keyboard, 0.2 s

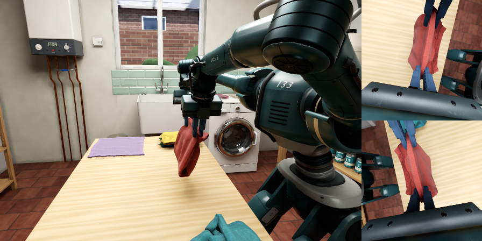R 34 211 758, 4 94 -33, -99 -1 -15, 11. L 55 208 639, -5 95 31, 99 1 15, 8. Base. Camera 1230, 0 26 97, 100 -1 0

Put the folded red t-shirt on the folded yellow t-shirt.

R> x5 L> x4
